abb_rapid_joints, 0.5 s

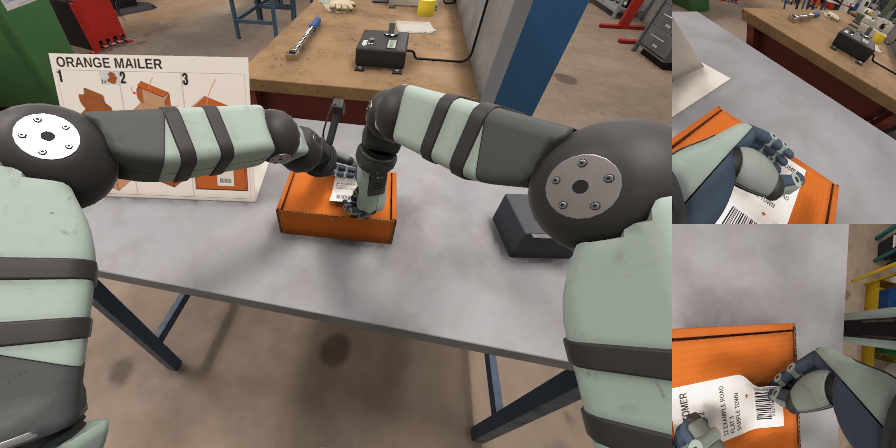R joints 129 -9 36 63 26 -63 152, 579 28 82, 48 48 -74, -69 -32 -66, 0, tips 13 34 104, 19 41 105, 4 45 105, -10 38 102. L joints 123 18 50 84 31 2 59, 667 35 101, 38 -79 -48, -64 -60 48, 20, tips 12 -23 104, 17 -56 105, 3 -56 105, -9 -52 101. Torso joints 563. Base. Camera 132 11 496, 67 8 -73, 13 -99 0
T_ROB_R: MoveAbsJ [129.2,-8.6,35.5,63.1,26.0,-62.6,151.8], vmax, fine, tool0;
T_ROB_R: g_MoveTo 0.0;
T_ROB_R: Set_thumb [13.3,34.0,104.2];
T_ROB_R: Set_index [19.1,40.7,105.0];
T_ROB_R: Set_middle [3.8,44.9,105.1];
T_ROB_R: Set_ring [-10.1,38.2,102.4];
T_ROB_L: MoveAbsJ [123.2,17.6,50.2,84.3,31.3,1.5,59.1], vmax, fine, tool0;
T_ROB_L: g_MoveTo 20.0;
T_ROB_L: Set_thumb [12.2,-23.1,104.3];
T_ROB_L: Set_index [17.3,-55.6,105.2];
T_ROB_L: Set_middle [3.4,-55.9,105.2];
T_ROB_L: Set_ring [-8.8,-52.2,101.0];
Set_torso [562.7];
Set_base [0.0,0.0,0.0];

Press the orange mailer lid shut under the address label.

T_ROB_R: MoveAbsJ [128.5,-9.8,34.7,59.8,25.8,-64.9,151.6], vmax, fine, tool0;
T_ROB_R: g_MoveTo 3.1;
T_ROB_R: Set_thumb [13.1,30.1,104.2];
T_ROB_R: Set_index [19.5,45.7,105.3];
T_ROB_R: Set_middle [3.8,49.0,105.3];
T_ROB_R: Set_ring [-10.1,43.0,102.3];
T_ROB_L: MoveAbsJ [122.3,17.6,50.1,84.0,30.8,1.4,59.1], vmax, fine, tool0;
T_ROB_L: g_MoveTo 19.9;
T_ROB_L: Set_thumb [12.5,-22.7,103.8];
T_ROB_L: Set_index [17.3,-55.8,105.2];
T_ROB_L: Set_middle [3.4,-55.8,104.9];
T_ROB_L: Set_ring [-13.1,-62.9,103.2];
